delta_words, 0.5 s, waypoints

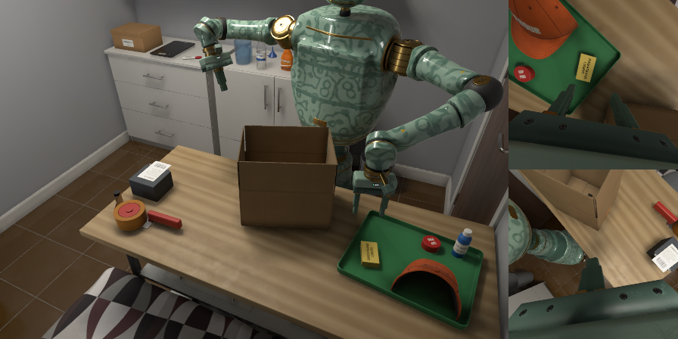R -127 567 1283, 26 90 -35, -80 0 -60, 0. L 315 739 786, -2 100 -8, -99 0 14, 64. Base. Camera 919, -1 60 80, 100 2 0

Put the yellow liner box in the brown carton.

R right 0 L right 22 down 49 near 21 tipnear 1 B500500500
